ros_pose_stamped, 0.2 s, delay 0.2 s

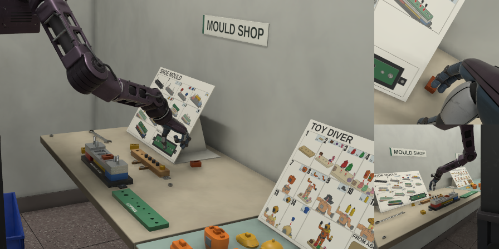R 434 -349 78, 7 16 -98, 92 -40 0, 47, tips 13 10 104, 20 68 105, 6 69 105, -9 34 56, -18 32 50. Base. Camera -648 -1522 594, 67 69 -27, 72 -69 4
pose: {position: {x: 0.4344, y: -0.3489, z: 0.0780}, orientation: {x: -0.832, y: -0.547, z: -0.073, w: 0.048}}
gripper: {position: 0.0466}
thumb: {thumb_x: 0.0128, thumb_y: 0.0095, thumb_z: 0.1044}
index: {index_x: 0.0199, index_y: 0.0684, index_z: 0.1049}
middle: {middle_x: 0.0058, middle_y: 0.0691, middle_z: 0.1051}
ring: {ring_x: -0.0086, ring_y: 0.0336, ring_z: 0.0556}
little: {little_x: -0.0181, little_y: 0.0323, little_z: 0.0502}
base: {forward: 0.0000, left: 0.0000, turn_left: 0.000}

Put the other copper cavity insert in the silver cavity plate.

pose: {position: {x: 0.5048, y: -0.3818, z: 0.0565}, orientation: {x: -0.841, y: -0.532, z: -0.088, w: 0.053}}
gripper: {position: 0.0464}
thumb: {thumb_x: 0.0129, thumb_y: 0.0096, thumb_z: 0.1044}
index: {index_x: 0.0199, index_y: 0.0682, index_z: 0.1049}
middle: {middle_x: 0.0058, middle_y: 0.0696, middle_z: 0.1051}
ring: {ring_x: -0.0087, ring_y: 0.0336, ring_z: 0.0555}
little: {little_x: -0.0178, little_y: 0.0323, little_z: 0.0503}
base: {forward: 0.0000, left: -0.0001, turn_left: 0.000}
